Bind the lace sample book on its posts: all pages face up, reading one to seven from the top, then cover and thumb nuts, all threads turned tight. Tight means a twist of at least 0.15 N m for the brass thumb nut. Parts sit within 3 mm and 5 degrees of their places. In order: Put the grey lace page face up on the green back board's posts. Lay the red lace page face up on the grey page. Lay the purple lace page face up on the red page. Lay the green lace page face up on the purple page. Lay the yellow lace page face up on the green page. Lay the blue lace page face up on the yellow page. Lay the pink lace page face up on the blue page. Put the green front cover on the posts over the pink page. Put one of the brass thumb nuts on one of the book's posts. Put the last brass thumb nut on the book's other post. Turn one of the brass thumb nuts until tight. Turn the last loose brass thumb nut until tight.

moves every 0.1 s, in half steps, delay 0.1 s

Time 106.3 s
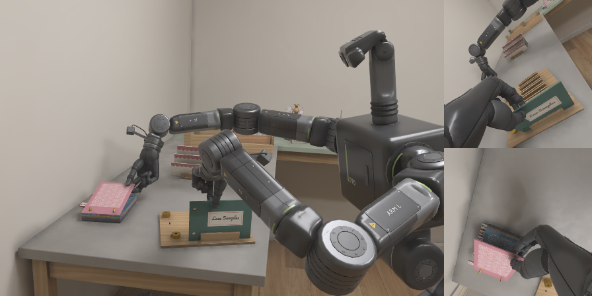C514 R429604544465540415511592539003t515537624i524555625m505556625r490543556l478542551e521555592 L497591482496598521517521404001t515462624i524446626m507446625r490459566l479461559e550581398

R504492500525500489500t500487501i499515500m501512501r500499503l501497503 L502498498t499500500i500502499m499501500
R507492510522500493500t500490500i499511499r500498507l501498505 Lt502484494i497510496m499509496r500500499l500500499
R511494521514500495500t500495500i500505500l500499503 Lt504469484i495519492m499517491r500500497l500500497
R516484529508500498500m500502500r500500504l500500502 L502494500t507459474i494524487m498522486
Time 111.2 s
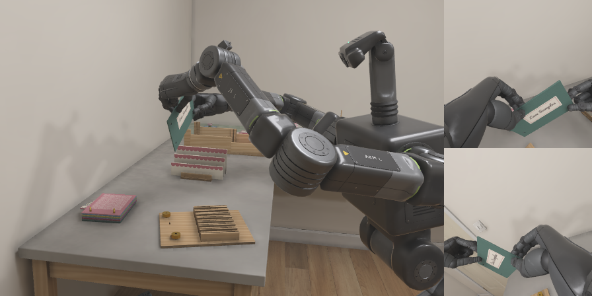C514 R478544540468526409405491530000t515541624i522552625m506551625r490540559l479540553e567551634 L469538510492580560595525481000t515461624i524446626m507446625r490458556l478459551e537547421

Lt500501499i500498499m500498499
Rr500501498l500501499 Lt500502499i500498499m500498499
Lt500509500i500490499m500492500r500501502l500501503
Lt500515501i500486500m500487501r500502506
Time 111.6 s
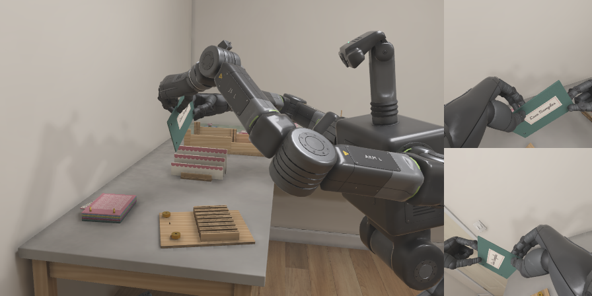C514 R478544540468526409405491530000t515540624i522552625m506551625r490541557l478541552e567551634 L469538510491580560595525481006t515464623i524442625m507443624r490458557l478459551e537547421

Rr500501499l500501499 Li500487500m500487501l501502506
hold
Lr500500502l500500503
Lr500500502l500500502
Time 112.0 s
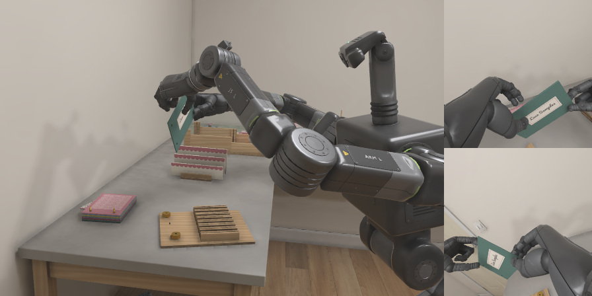C514 R478544540468526409405491530000t515540624i522552625m506551625r490542556l478542551e567551634 L469538510492580560595525481032t515477624i524430625m507430625r490460563l478460557e537547421

R502498498 L502494496r500500502l500500502
R502502502 L501486490r500500502
R502510506 L501478486r500500502
R503518510498500496500t505540475i496480490r499501500 L499474482l501500501
R493528512495504488500 L499488486496504502500e504488498
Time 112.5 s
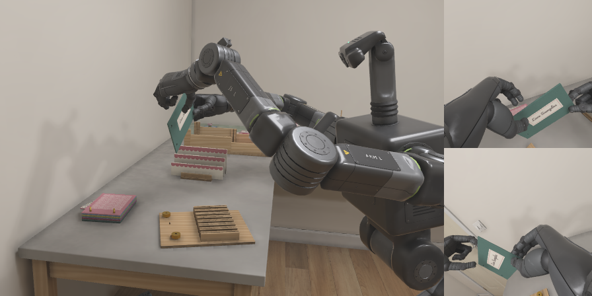C514 R478545541468526409405491530000t515540624i522552625m506551625r490542556l478542551e568552635 L469535508492580560595525481032t515477624i524429625m507430625r490460565l478461559e537545420

R475540511491508474500 L498512492490510503500
R452550509486514459500t504540475i495481490 L492550502482518503500
R434558506479520443500 L489586515474526505500
R422562502474524433500 L487610521470530508500
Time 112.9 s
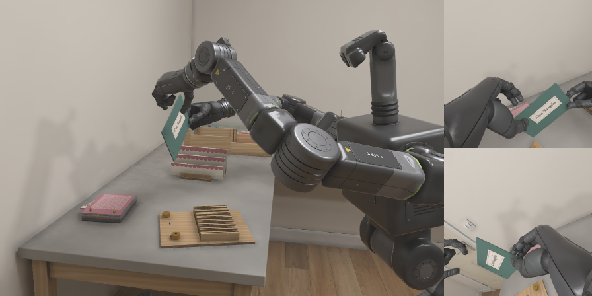C514 R471555544468526409408515537000t515540624i524552625m506551625r490543556l478542551e563549632 L468541507495585553592524470032t515477624i524429625m507430625r490460566l479461559e536548422

R416562501472524429500 L489620523466534508500
R414562501472526427500 L491628523464536508500e484538539
R414564503474526425500 L491628525464536508500e486534545
R414564503474526425500 L491626525464536508500e487534553
